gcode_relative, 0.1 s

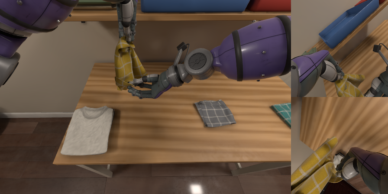R 453 48 1014, 3 100 -1, 11 -2 -99, 0, tips 14 41 124, 22 48 125, 2 47 125, -12 47 122. L 516 46 1151, 1 0 -100, -98 21 -1, 0, tips 13 -41 125, 21 -46 124, 4 -53 126, -12 -47 122. Base. Head 0 52. Camera 159 0 1315, 62 0 -78, 0 -100 0

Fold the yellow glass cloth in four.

T1 G91 G1 X1.5 Y-2.4 Z1.0 A-1.4 B-2.1 C2.1 S0.0
